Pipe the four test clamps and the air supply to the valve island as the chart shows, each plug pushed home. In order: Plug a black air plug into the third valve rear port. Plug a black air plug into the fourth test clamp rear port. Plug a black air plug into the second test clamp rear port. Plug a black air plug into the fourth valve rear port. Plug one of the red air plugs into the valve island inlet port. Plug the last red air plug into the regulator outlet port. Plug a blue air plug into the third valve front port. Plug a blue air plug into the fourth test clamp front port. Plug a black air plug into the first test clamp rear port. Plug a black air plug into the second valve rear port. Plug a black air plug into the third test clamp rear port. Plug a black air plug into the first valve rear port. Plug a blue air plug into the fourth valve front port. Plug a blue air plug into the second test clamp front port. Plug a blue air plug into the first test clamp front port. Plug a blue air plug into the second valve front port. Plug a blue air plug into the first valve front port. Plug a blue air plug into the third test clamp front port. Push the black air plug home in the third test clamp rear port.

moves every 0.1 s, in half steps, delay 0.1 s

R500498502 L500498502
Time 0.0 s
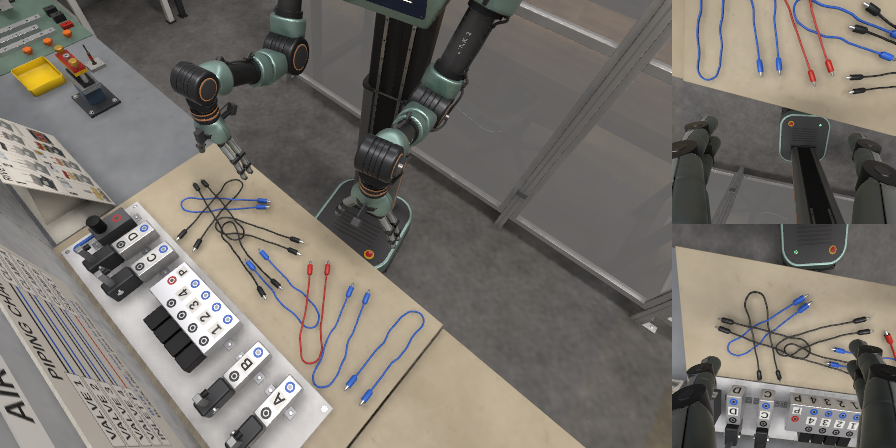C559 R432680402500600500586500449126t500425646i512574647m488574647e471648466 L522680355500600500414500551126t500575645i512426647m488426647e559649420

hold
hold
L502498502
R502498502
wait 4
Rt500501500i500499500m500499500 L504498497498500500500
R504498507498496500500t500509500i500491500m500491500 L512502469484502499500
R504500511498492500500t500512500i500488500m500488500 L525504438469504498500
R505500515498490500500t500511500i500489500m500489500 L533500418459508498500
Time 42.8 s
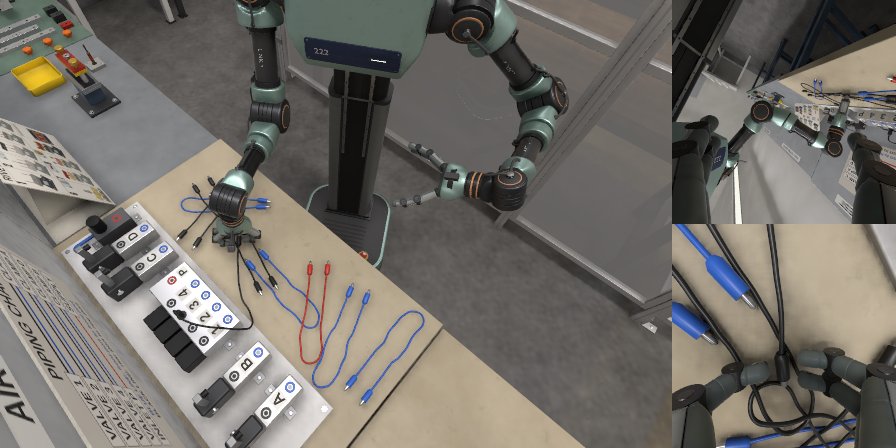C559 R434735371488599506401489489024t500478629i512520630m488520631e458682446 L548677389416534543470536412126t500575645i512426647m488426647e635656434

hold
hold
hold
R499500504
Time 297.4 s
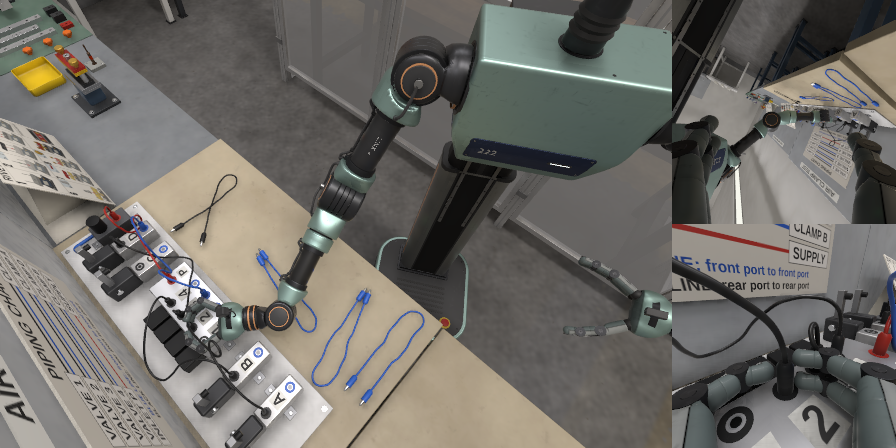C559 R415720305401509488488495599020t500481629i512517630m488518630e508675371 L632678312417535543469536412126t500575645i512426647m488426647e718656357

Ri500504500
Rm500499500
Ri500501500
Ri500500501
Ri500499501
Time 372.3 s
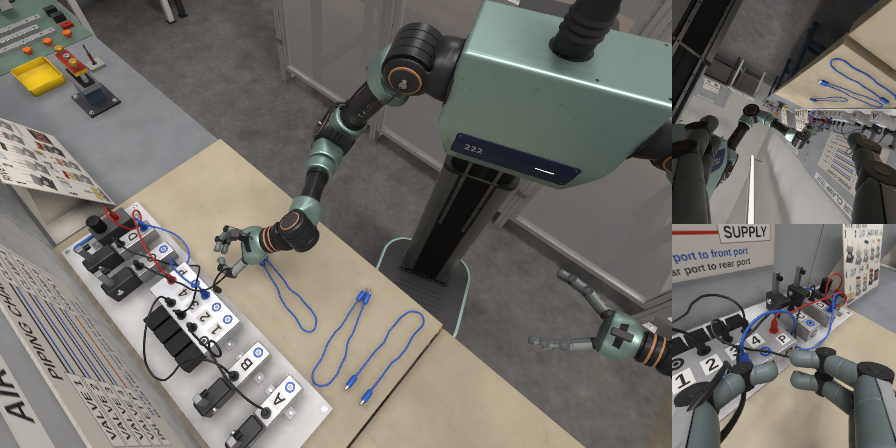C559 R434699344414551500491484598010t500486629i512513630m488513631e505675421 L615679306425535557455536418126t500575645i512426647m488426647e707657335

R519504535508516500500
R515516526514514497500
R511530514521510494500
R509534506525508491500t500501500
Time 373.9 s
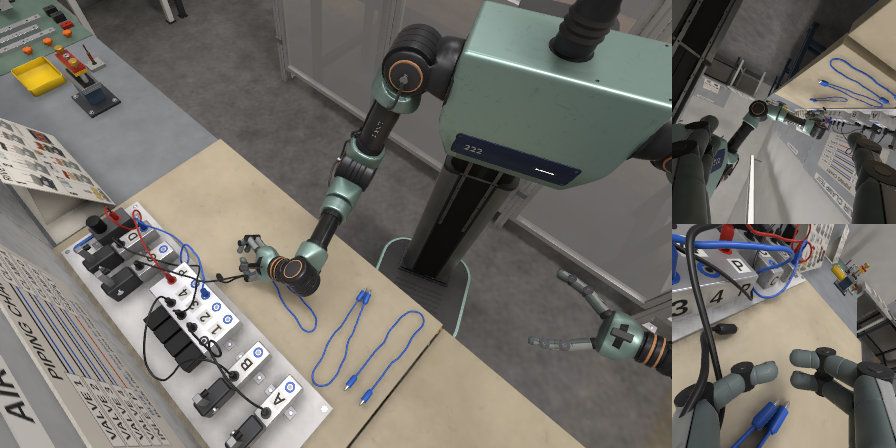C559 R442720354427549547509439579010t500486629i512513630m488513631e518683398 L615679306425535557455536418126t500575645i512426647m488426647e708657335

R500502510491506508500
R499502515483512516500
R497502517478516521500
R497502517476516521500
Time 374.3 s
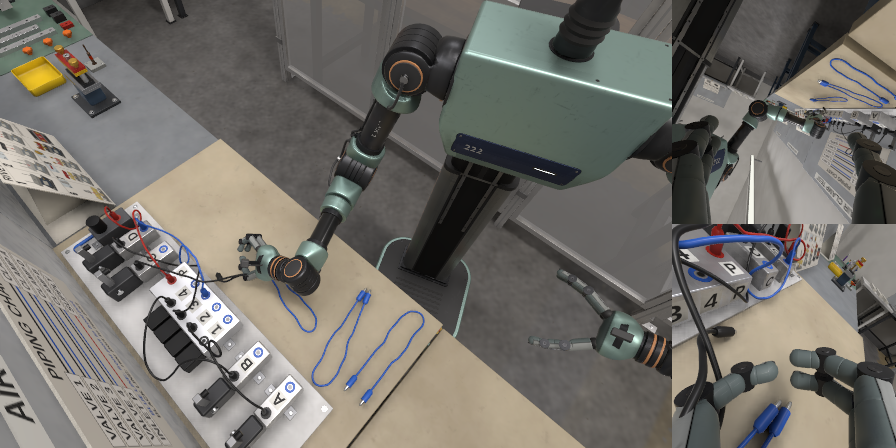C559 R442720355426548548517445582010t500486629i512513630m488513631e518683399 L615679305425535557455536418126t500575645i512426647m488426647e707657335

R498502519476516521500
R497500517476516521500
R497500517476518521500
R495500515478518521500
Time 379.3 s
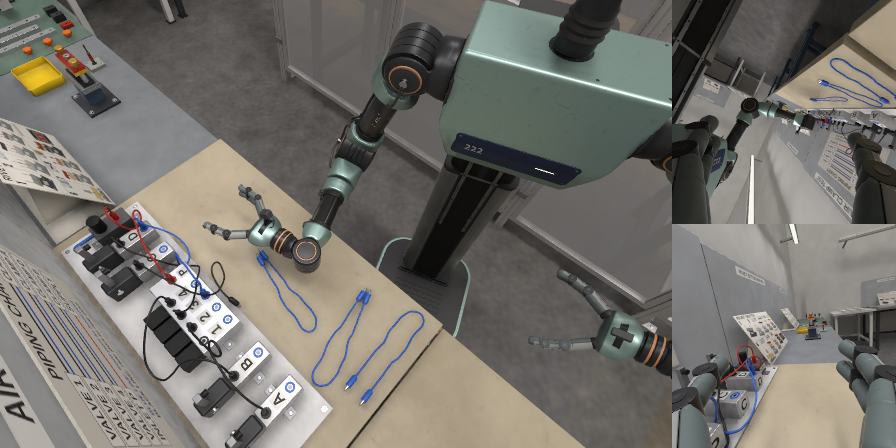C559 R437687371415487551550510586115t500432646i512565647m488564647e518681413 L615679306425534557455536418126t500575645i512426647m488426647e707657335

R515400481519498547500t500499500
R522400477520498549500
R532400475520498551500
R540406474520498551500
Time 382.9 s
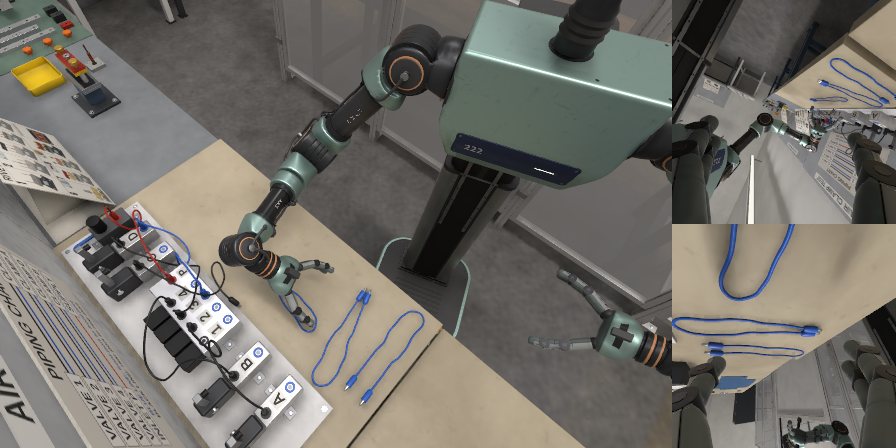C559 R492713324564575486528494596120t500431646i512568647m488568647e491670403 L615679306425535557455536418126t500575645i512426647m488426647e707657335

R406528529520504549500
R402522531520504549500
R405512533519504547500
R410504532517504546500
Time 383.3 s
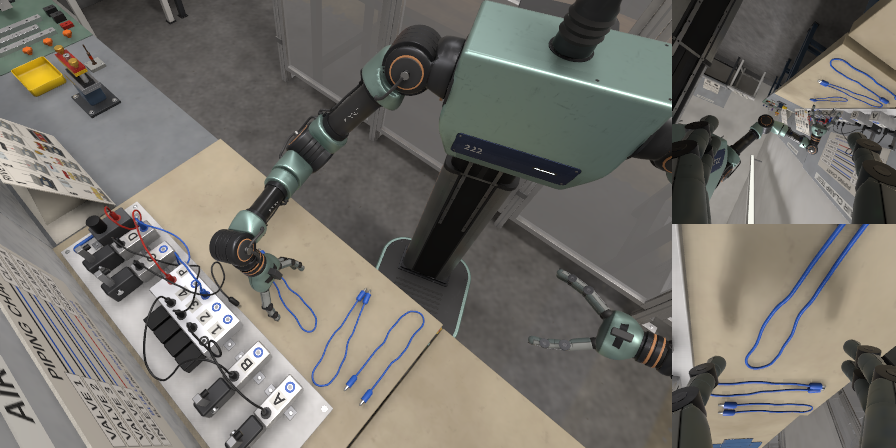C559 R471721330534594496533491594120t500431646i512568647m488568647e489668402 L615679306425535557455536418126t500575645i512426647m488426647e707657335

R420498528516504540500
R436494525512502532500
R460494516508502519500
hold
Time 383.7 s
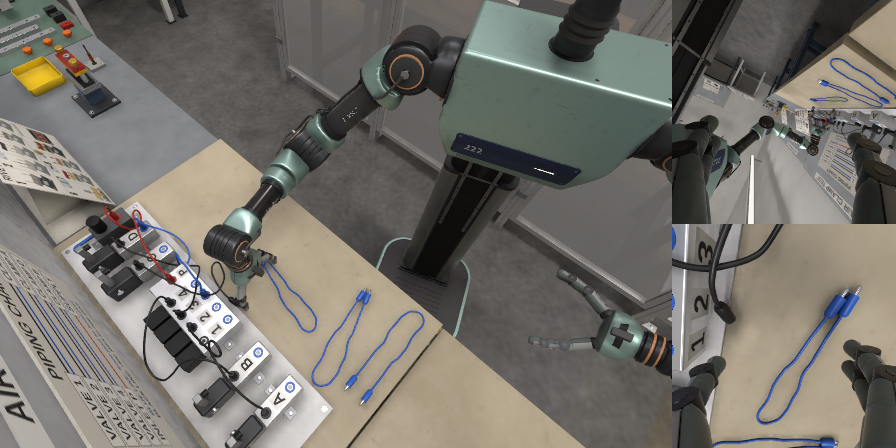C559 R453721336507600507538491592120t500431646i512568647m488568647e487666402 L615679306425535557455536418126t500575645i512426647m488426647e707657335

hold
hold
hold
hold
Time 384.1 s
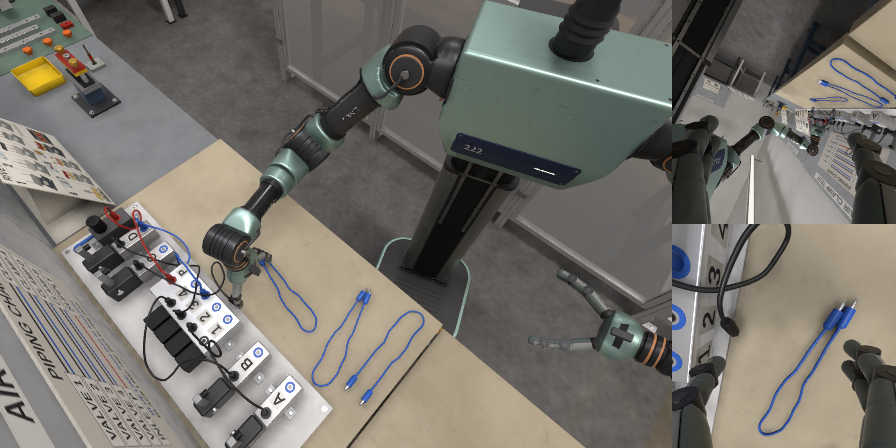C559 R451721336504600508539491592120t500431646i512568647m488568647e487666401 L615679306425535557455536418126t500575645i512426647m488426647e707657335

R502502500
hold
R500500500
hold
hold
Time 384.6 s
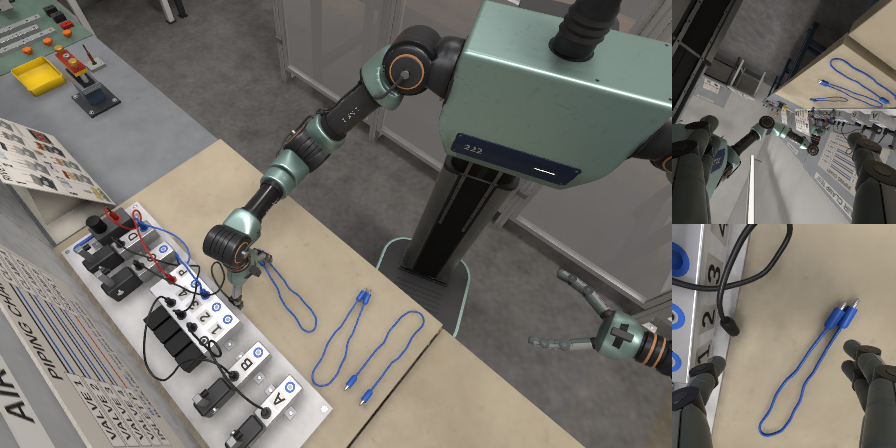C559 R451721336504600508539491592120t500431646i512568647m488568647e487667401 L615679306425535557455536418126t500575645i512426647m488426647e707657335

R498496500498512502500
R496494499496526503500
R496492499496532503500
R496492499496532503500
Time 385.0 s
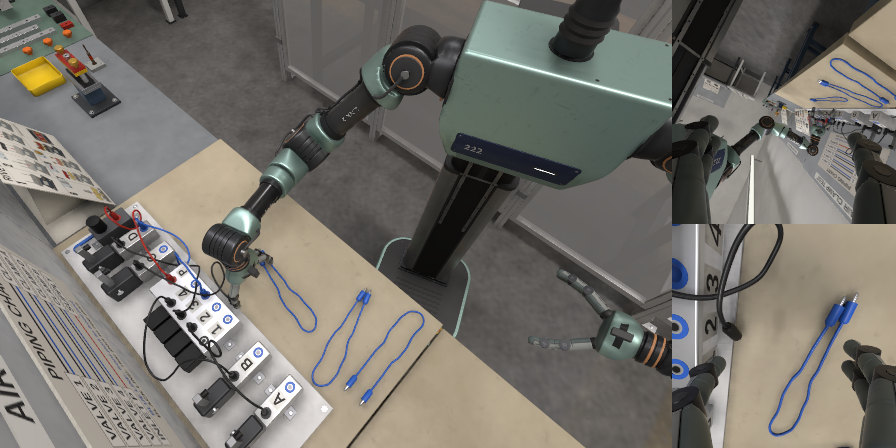C559 R451721336504600506550493587120t500431646i512568647m488568647e487666402 L615679306425535557455536418126t500575645i512426647m488426647e707657335

R498492498497532505500
R498494498497528505500
R498502500496518503500
R498512500
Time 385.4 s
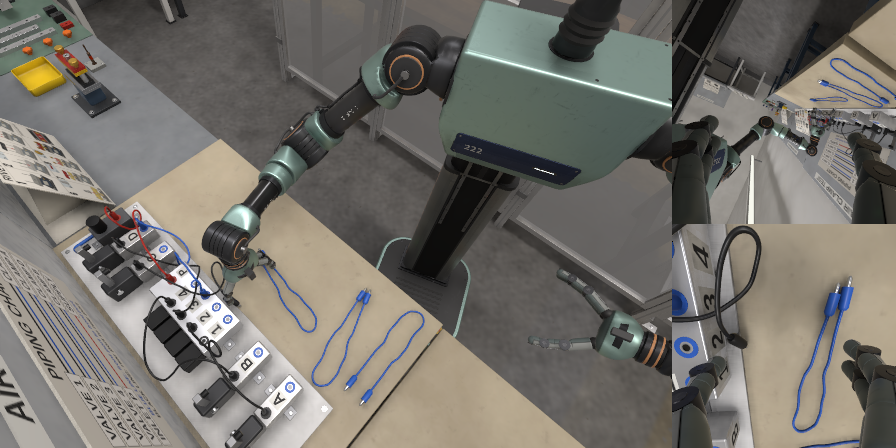C559 R450720335502600503567496574120t500431646i512568647m488568647e486665403 L615679306425535557455536418126t500575645i512426647m488426647e707657335

R500524502
R500528502
R502532502
R502528502
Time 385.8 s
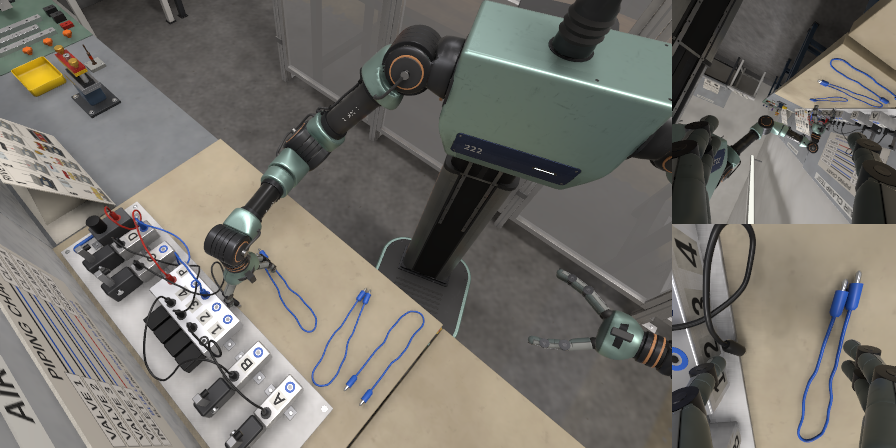C559 R450725335502600503568497573120t500431646i512568647m488568647e487667403 L615679306425535557455536418126t500575645i512426647m488426647e707657335

R500524502
R501520504
R504510509
R505502515
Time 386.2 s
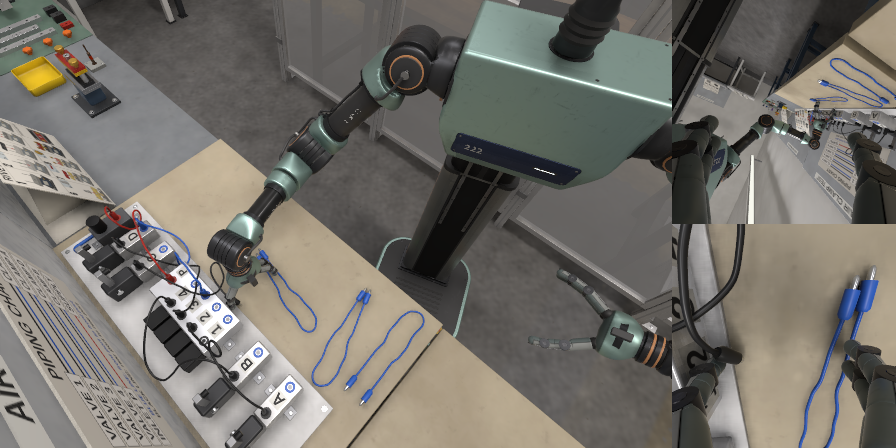C559 R450730335502600503568496573120t500431646i512568647m488568647e489668402 L615679306425535557455536418126t500575645i512426647m488426647e707657335

R504498520
R506498521
R508500521
R510500518
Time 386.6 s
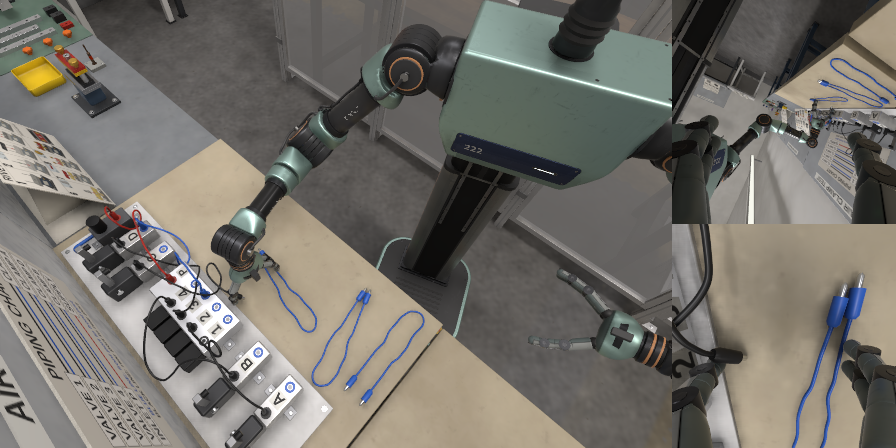C559 R451731339502600503568497573120t500431646i512568647m488568647e489668406 L615679306425535557455536418126t500575645i512426647m488426647e707657335

R513502516
R513502516
R511500516
R511500516
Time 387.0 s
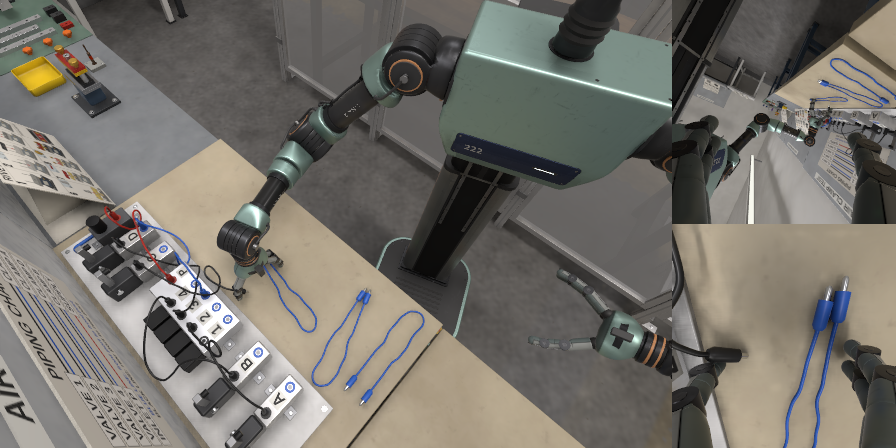C559 R453731342502600503568497573120t500431646i512568647m488568647e489667410 L615679306425535557455536418126t500575645i512426647m488426647e707657335

R511502516
R513502516
R513500516
R513500514
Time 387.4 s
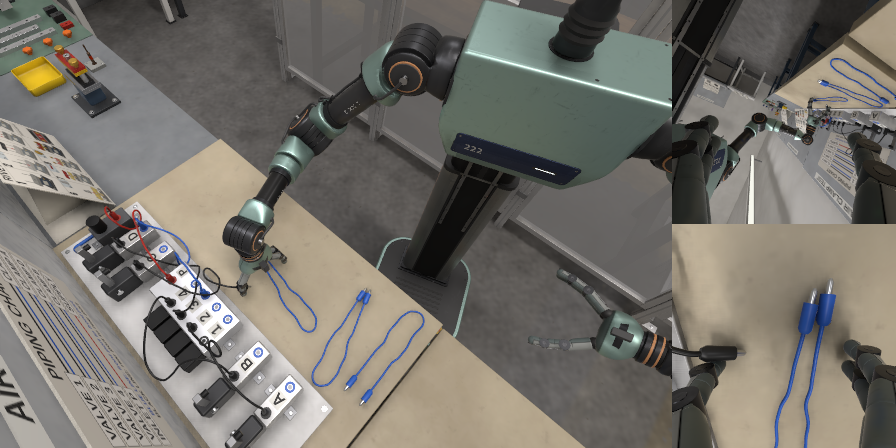C559 R456732345502600503568497573120t500431646i512568647m488568647e489666414 L615679306425535557455536418126t500575645i512426647m488426647e707657335

R511500514
R513500514
R513502516
R511500514
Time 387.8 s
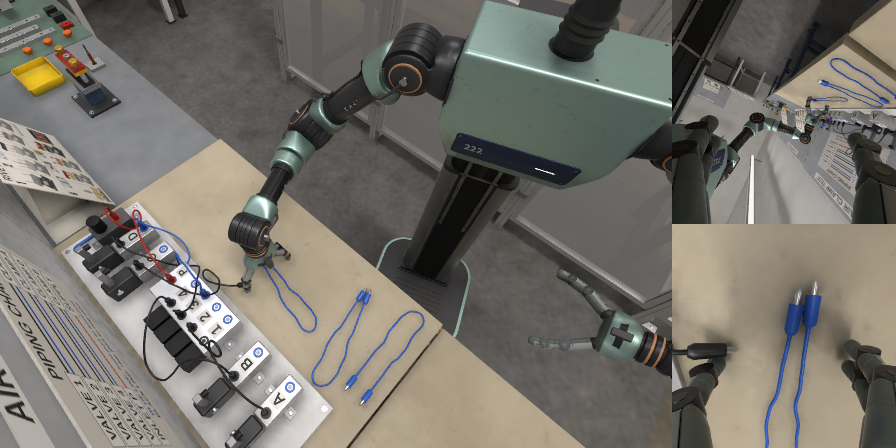C559 R458732348502600503568497573120t500431646i512568647m488568647e489665418 L615679306425535557455536418126t500575645i512426647m488426647e707657335

R504486507
R495474497500498500500t500505500i500496500m500496500
R491476485500492498500t500513500i500488500m500488500
R488484478497484496500
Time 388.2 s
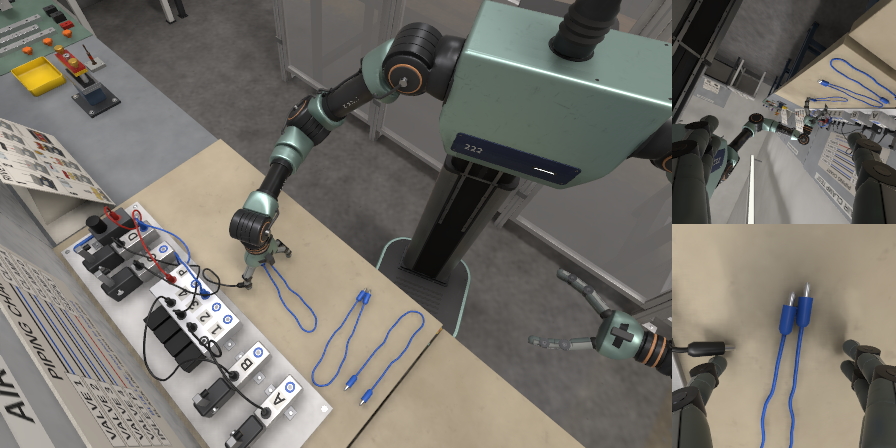C559 R458729348502600503567497574115t500434646i512566647m488566647e488664420 L615679306425535557455536418126t500575645i512426647m488426647e707657335

R485490476497480496500t500508500i500489500m500489500
R484492479497480496500t500505500i500489500m500489500
R486492478495480497500t500504500i500488500m500489500
R486492478495480497500t500505499i500489496m500489496
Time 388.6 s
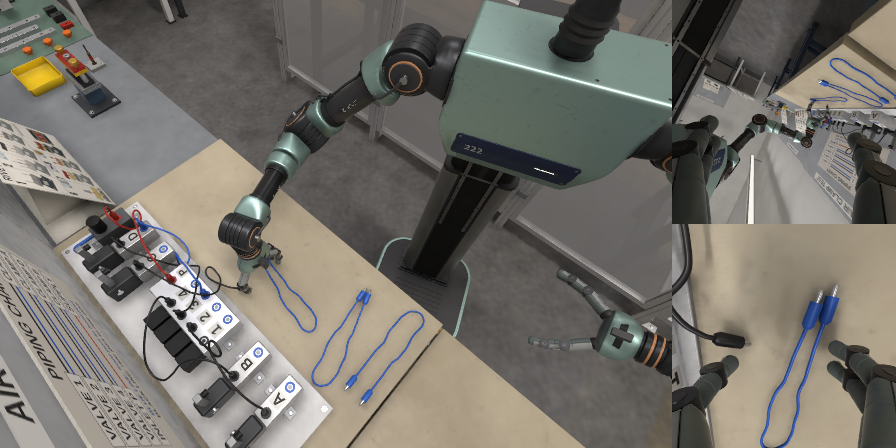C559 R455728343505600501556496583089t500445646i512551647m488551647e487664415 L615679305425535556455536418126t500575645i512426647m488426647e707657335

R486492478497480496500t500507500i500488491m500489492
R486492478497480496500t500508499i500487484m500487485
R491494485t500509496i500488487m500488487
Rt500509493i500490493m500489492
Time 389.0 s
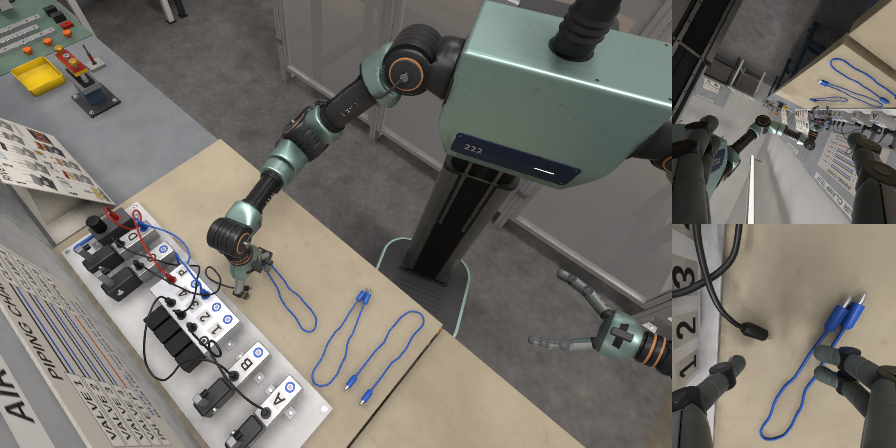C559 R452726338507600500544497590064t500453645i512534635m488534636e486665409 L615679306425535557455536418126t500575645i512426647m488426647e707657335

Rt500509489i500490498m500490497
Rt500512488i500495500m500494500
Rt500510491i500495500m500495500
Rt500508495i500496500m500495500
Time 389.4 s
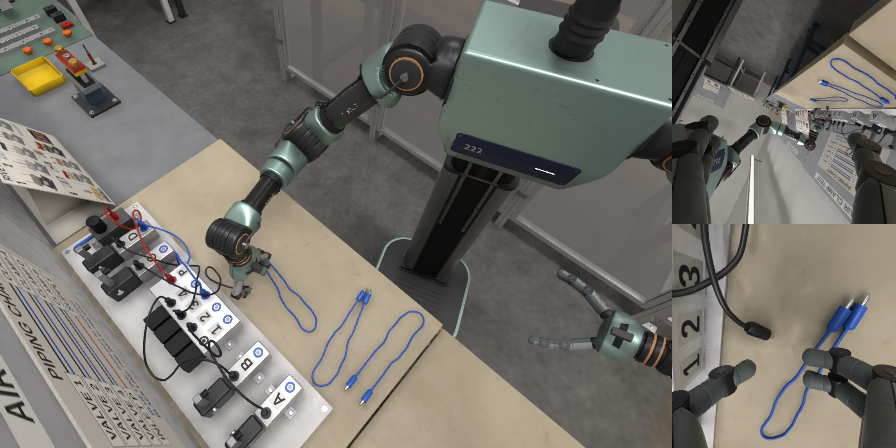C559 R452726338507600500544497590040t500467633i512524631m488524631e486665408 L615679306425535557455536418126t500575645i512426647m488426647e707657335

Rt500506499
R500498502t500505500
Rt500507500m500499500
Rt500505499i500498499m500498499
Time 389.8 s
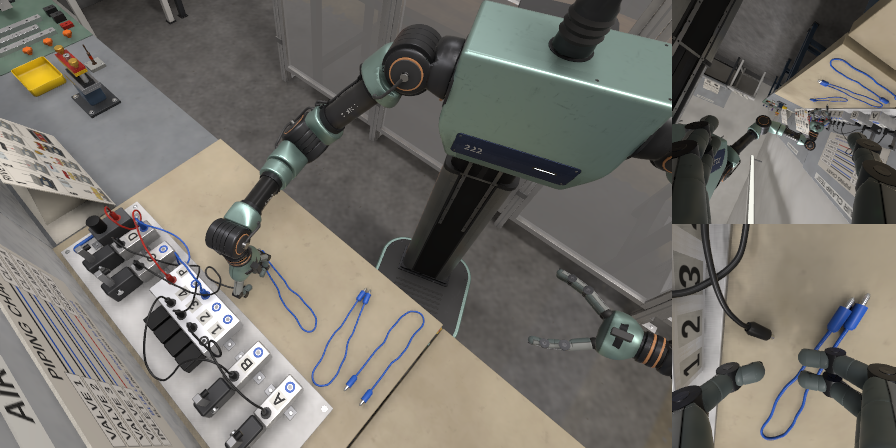C559 R452726338507600500544497590028t500475630i512521631m488520631e486665408 L615679306425535557455536418126t500575645i512426647m488426647e707657335

Rt500502500i500499500m500501500
Rt500501499i500497499m500498499
R498494500494504501500t500501500i500501500m500501500
R494484501482512503500i500501500
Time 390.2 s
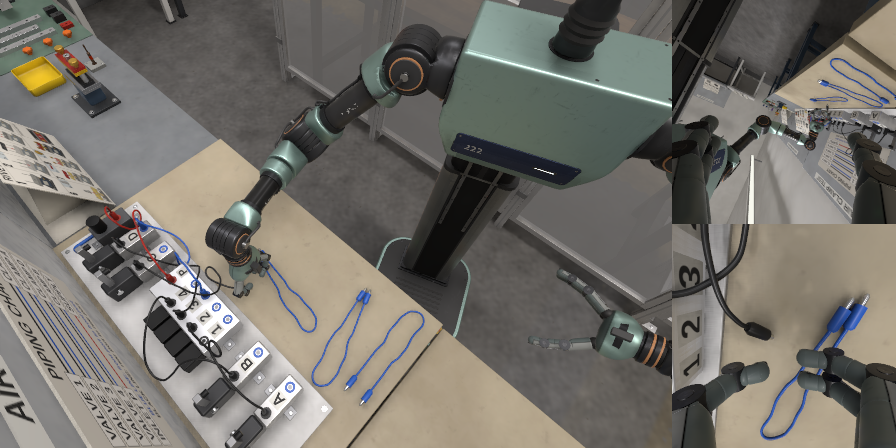C559 R452726338507600499544498590023t500478629i512519630m488519630e486665408 L615679306425535557455536418126t500575645i512426647m488426647e707657335

R494478503474522503500
R495478505471528500500
R494480503472536491500
R494484501473542485500
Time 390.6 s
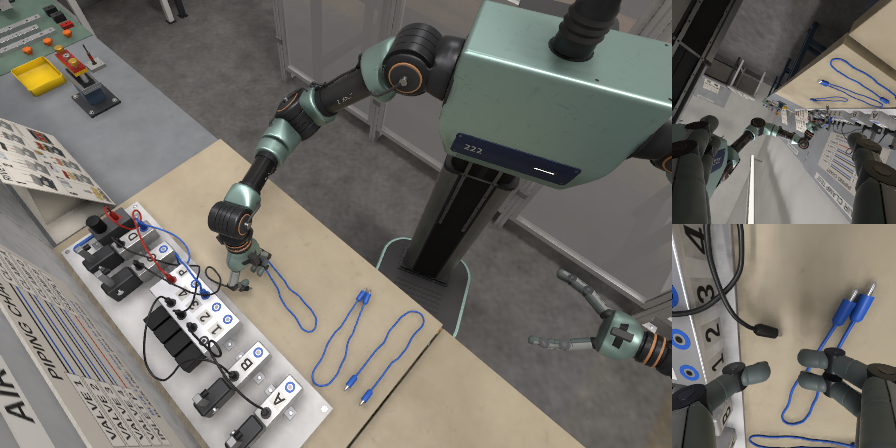C559 R450722338504598481558513580024t500479629i512520630m488520630e482658419 L615679306425535557455536418126t500575645i512426647m488426647e707657335

R494488501474548481500
R496488501475550478500
R496490503477552476500
R496492503479552476500
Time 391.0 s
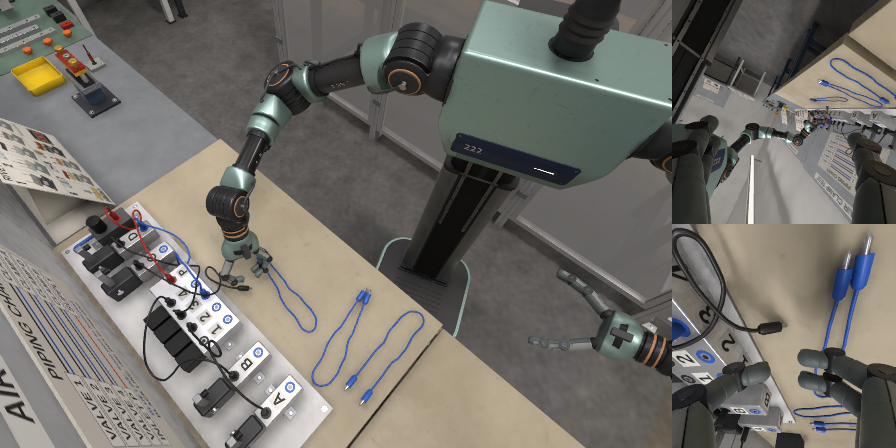C559 R449720337508592461584515552024t500479629i512520630m488520630e476646429 L615679306425535557455536418126t500575645i512426647m488426647e707657335

R496494503480550473500
R496494503480550473500
R496496503482550471500
R500496502482550471500
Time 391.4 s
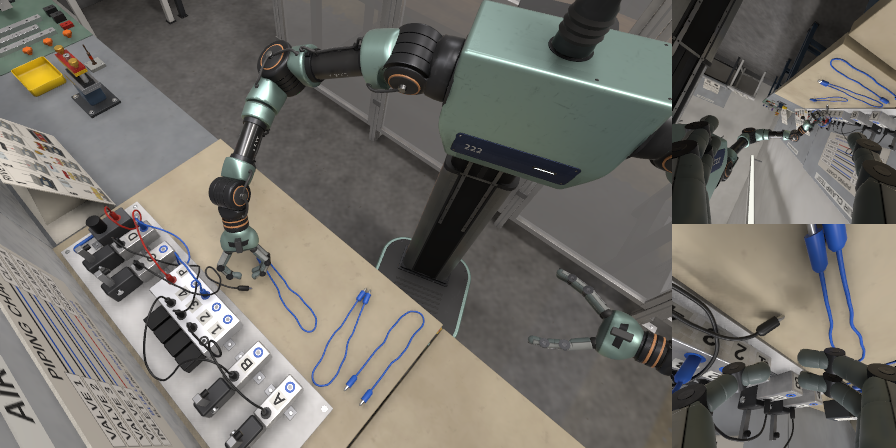C559 R448719337507584446599501516024t500479629i512520630m488520630e473636434 L615679306425535557455536418126t500575645i512426647m488426647e707657335

R500496502484550471500
R500496502484548472500
R498498500482550471500
R500498502482550471500
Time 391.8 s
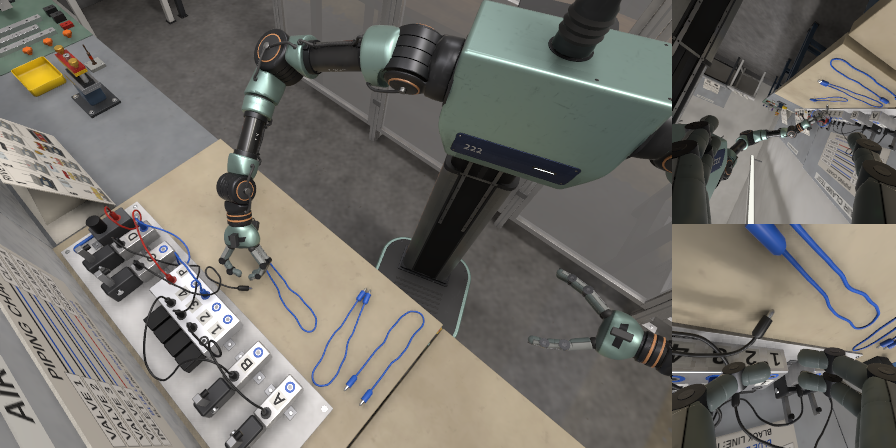C559 R448718337503576435596480481024t500479629i512520630m488520630e472631436 L615679306425535557455536418126t500575645i512426647m488426647e707657335

R500498502482548469500
R500498502480548469500
R500500502480548471500
R502500502480546471500
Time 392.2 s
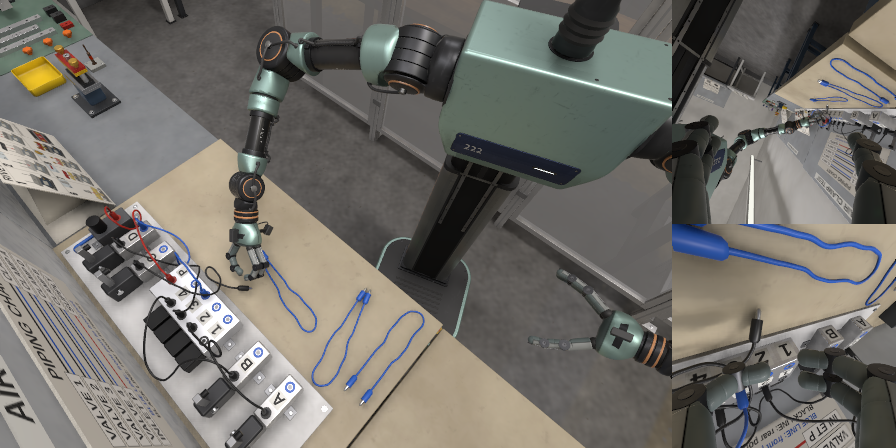C559 R447718337493567426577456453024t500479629i512520630m488520630e473630439 L615679306425535557455536418126t500575645i512426647m488426647e707657335

R502498502478546470500
R502498502475548468500
R502500502476548470500
R502500502476546470500
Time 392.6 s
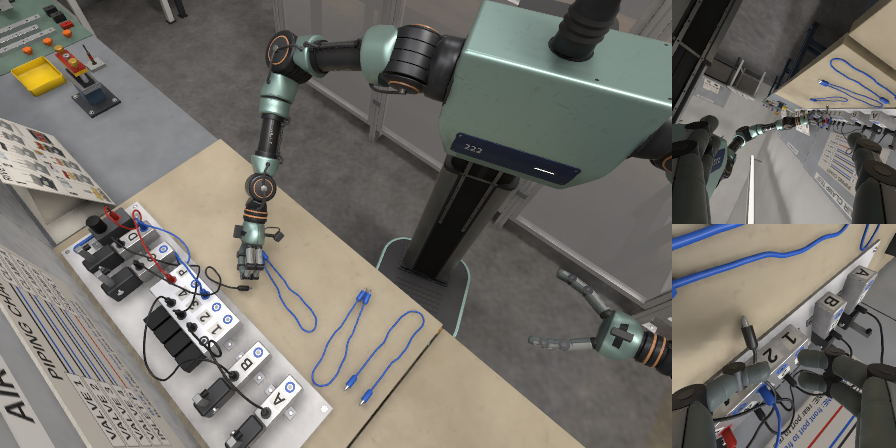C559 R447718337480557420545433441024t500479629i512520630m488520630e477635442 L615679306425535557455536418126t500575645i512426647m488426647e707657335

R504500499476544470500
R502500500476544470500
R502500500475544468500
R502498500473544469500
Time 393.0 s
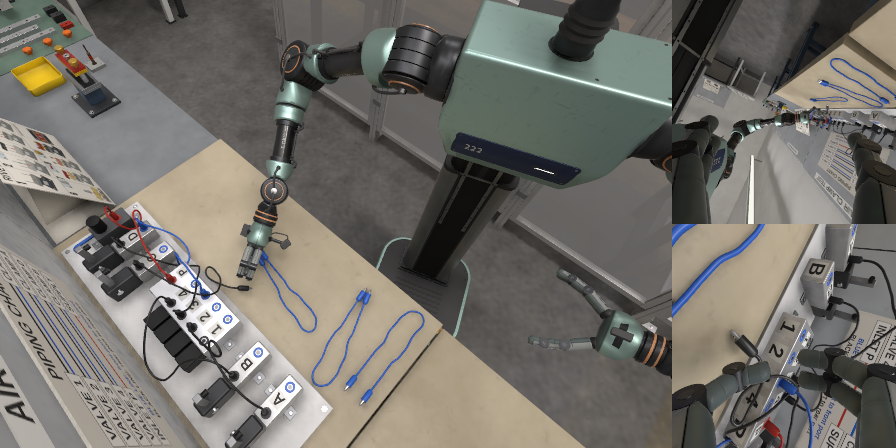C559 R447718337466549420508417445024t500479629i512520630m488520630e485643445 L615679306425535557455536418126t500575645i512426647m488426647e707657335

R502498500473544469500
R502500500473544469500
R502500500473544467500
R502498500473544467500
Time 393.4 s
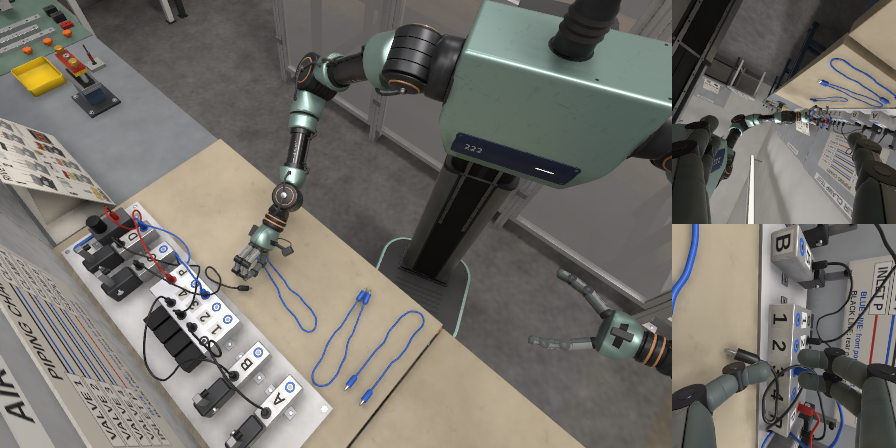C559 R446718336452544424473410465024t500479629i512520630m488520630e492651446 L615679306425535557455536418126t500575645i512426647m488426647e707657335

R502500500475544468500
R502500500475544466500
R502498500475542466500
R500498498475542466500
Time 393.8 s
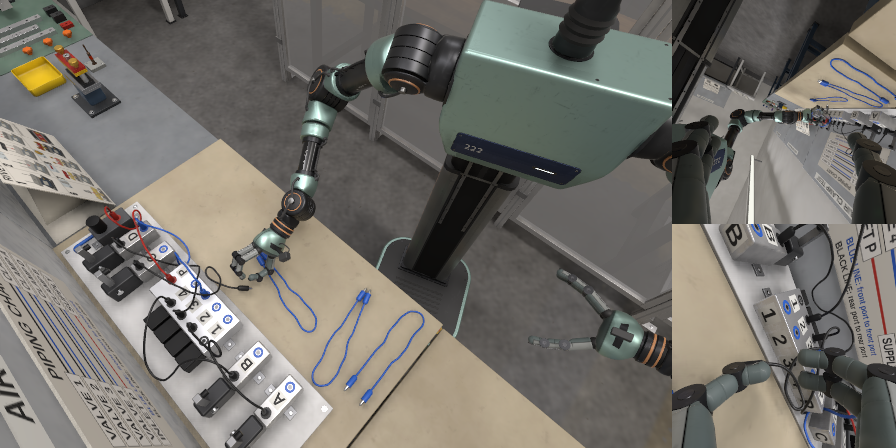C559 R446719336440545434444417495024t500479629i512520630m488520630e500659445 L615679306425535557455536418126t500575645i512426647m488426647e707657335

R500498498475544466500
R500498498475544466500
R500500500477544466500
R500500498477542464500
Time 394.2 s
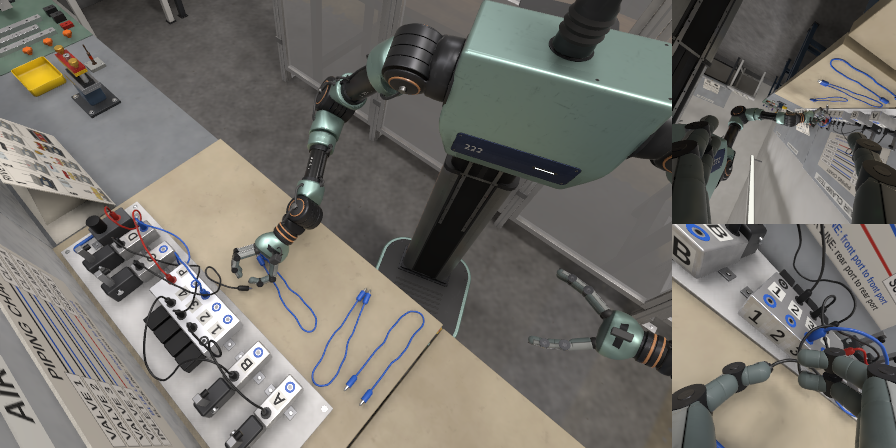C559 R446719336432550446429435529024t500479629i512520630m488520630e504665441 L615679306425535557455536418126t500575645i512426647m488426647e707657335

R500498498479544463500
R498498500479544463500
R498498498481544465500
R498498498483546465500
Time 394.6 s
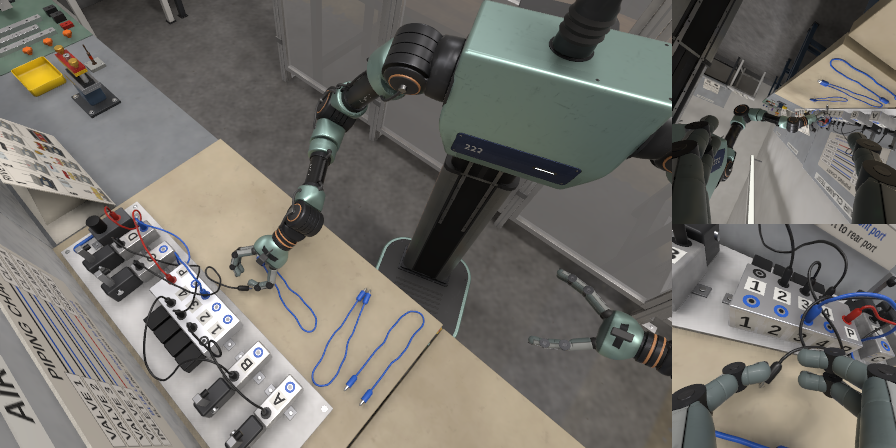C559 R446719336432561459430462560024t500479629i512520630m488520630e505668436 L615679306425535557455536418126t500575645i512426647m488426647e707657335

R500500498485544466500
R498500498487544466500
R498498498490542467500
R496498501492540471500
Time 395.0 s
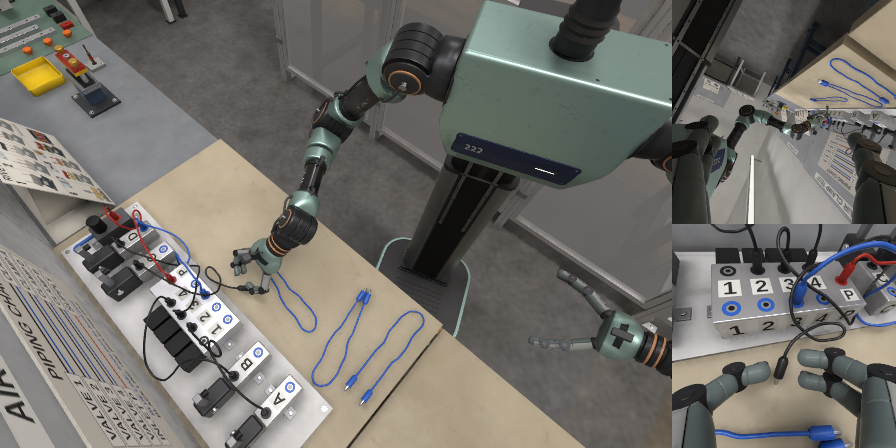C559 R445720335438574473447485583024t500479629i512520630m488520630e503671429 L615679306425535557455536418126t500575645i512426647m488426647e707657335

R498500500493536475500
R498498500495534476500
R498498500497524482500
R498498502498512490500
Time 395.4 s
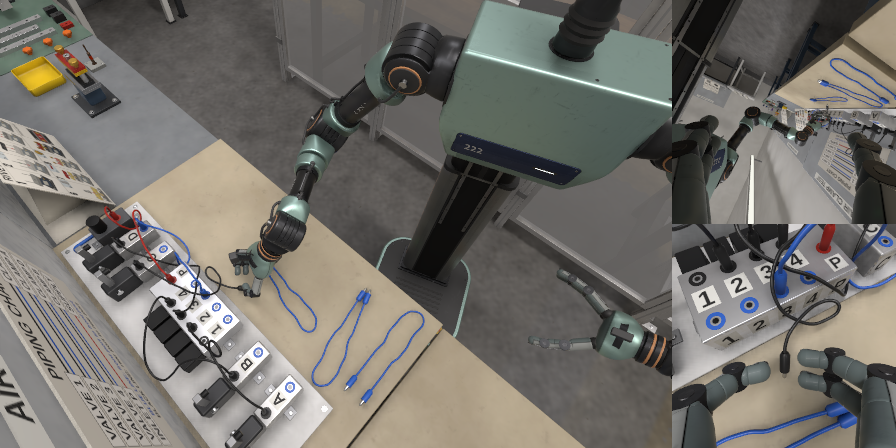C559 R445720335447583485468497595024t500479629i512520630m488520630e499672421 L615679306425535556455536418126t500575645i512426647m488426647e707657335

R500498502
hold
hold
R492516500501502504500
